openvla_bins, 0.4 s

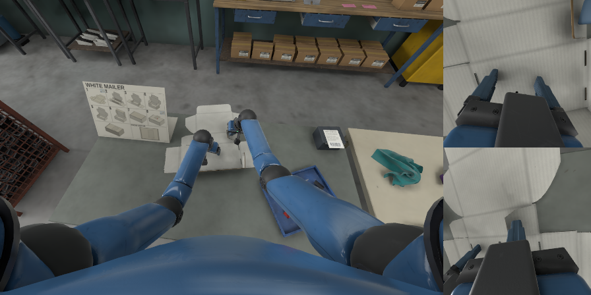R 55 -81 982, -26 21 94, 97 6 25, 0. L -59 17 960, 9 25 96, 96 24 -15, 80. Base. Head 0 58. Camera 841, 0 -53 -85

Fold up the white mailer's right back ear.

118 138 142 128 128 128 0 128 128 128 128 128 128 218 128 128 128 128 128
